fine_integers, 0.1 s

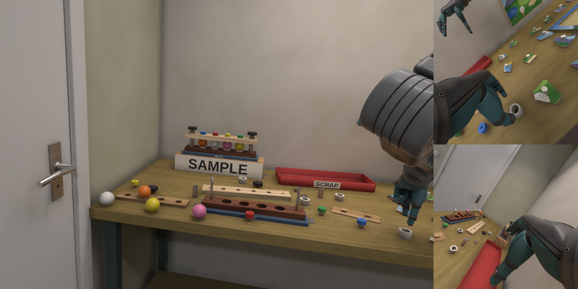R 356 -263 1097, 38 32 -87, 67 55 50, 96, tips 15 -12 123, 21 106 124, 4 106 125, -13 107 122. L 165 66 924, 0 -1 -100, -35 94 -1, 28, tips 15 -17 124, 15 -76 125, 6 -44 75, -10 -40 66. Base. Camera 85 999 1263, 63 -75 -22, -76 -65 6
35558,-26260,109740,12194,25755,6905,9600,1494,-1204,12306,2111,10566,12424,395,10634,12532,-1254,10670,12162,16531,6645,92384,5575,-30863,97,2761,1514,-1725,12415,1510,-7619,12546,643,-4354,7473,-995,-4042,6631,0,0,0

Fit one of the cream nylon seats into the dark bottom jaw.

35546,-26281,109747,12193,25756,6903,9600,1492,-1200,12307,2112,10562,12425,393,10631,12533,-1256,10666,12164,16402,6607,90053,5565,-30776,94,2592,1511,-1972,12413,1510,-7372,12545,639,-4428,7432,-972,-4044,6665,8,7,-1
